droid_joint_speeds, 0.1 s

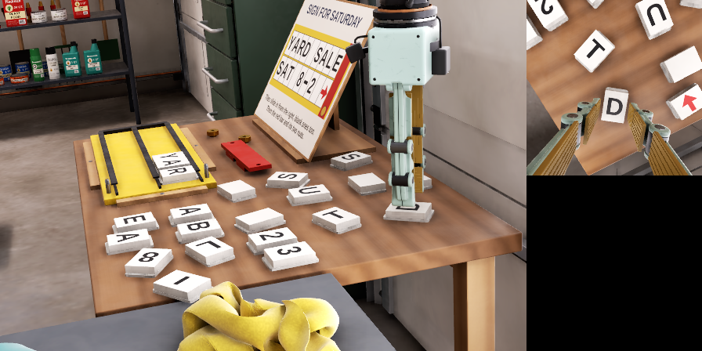R joints 14 68 47 0 66 -158, 1056 -261 53, -1 1 -100, 60 80 0, 52. Torso joints 69. Camera 587 -1341 456, 21 93 -30, 96 -25 -9

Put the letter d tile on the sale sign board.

[0.01, -0.01, 0.03, 0.02, -0.02, -0.04, 0.71, 0.000]
